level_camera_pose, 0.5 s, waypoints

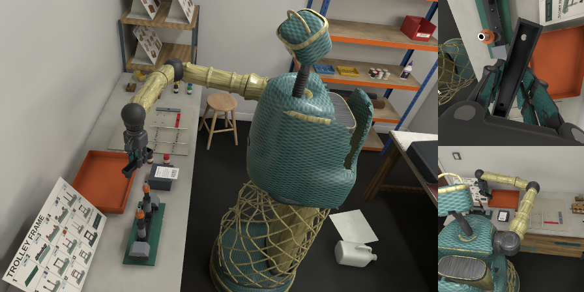R -248 905 918, 0 100 1, -89 -1 46, 31. Base. Camera 1223, 7 65 75, 99 -10 0
R438726479500600501411499546031 B500500500

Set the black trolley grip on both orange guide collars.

R446723452499600500401499511021
